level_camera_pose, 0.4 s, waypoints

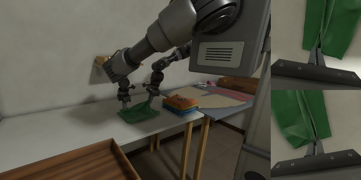R 112 403 1014, -22 97 11, -49 -21 84, 6. L -74 404 902, 1 97 24, 49 20 -85, 4. Base. Camera 1234, 0 29 96, 100 0 0
R528601504478597511451479584006 L482601476501597524549520415004 B500500500

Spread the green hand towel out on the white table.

R527605508478597511451479585005 L481605479501597524549520415001 B500500501
